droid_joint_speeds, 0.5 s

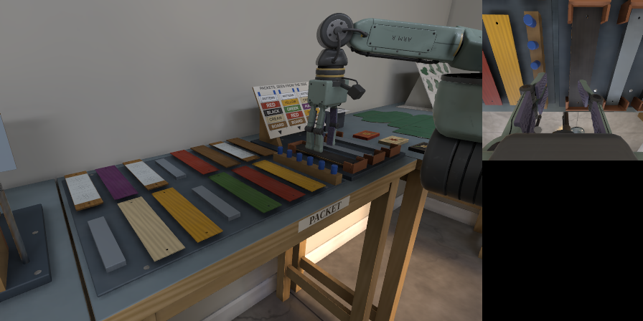R joints 87 107 -67 127 -63 97 -135, 550 -106 62, 0 0 -100, 1 -100 0, 53. Torso joints 585. Base. Camera 151 440 260, 75 -55 -36, -59 -80 -1

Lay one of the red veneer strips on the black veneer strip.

[-0.58, 0.13, 0.02, 0.10, 0.12, -0.12, 0.68, 0.56, 0.001, 0.000, 0.000, 0.000]
